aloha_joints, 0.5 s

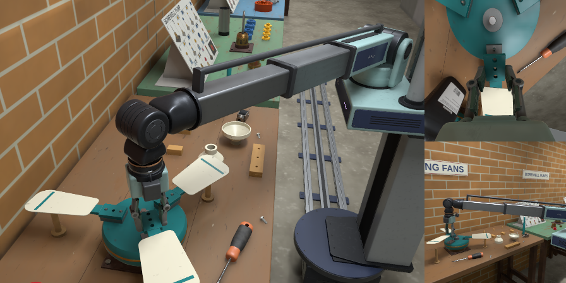R joints -54 95 263 278 0 -95 -65, 637 806 1034, 0 0 -100, -88 -48 0, 37. Torso joints 683. Base. Camera 438 1365 1601, 11 -83 -54, -99 -15 2
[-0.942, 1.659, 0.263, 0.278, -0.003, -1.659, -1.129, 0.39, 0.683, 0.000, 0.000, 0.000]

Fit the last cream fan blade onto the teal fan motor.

[-0.941, 1.629, 0.262, 0.277, -0.002, -1.629, -1.130, 0.29, 0.683, 0.000, 0.000, 0.000]
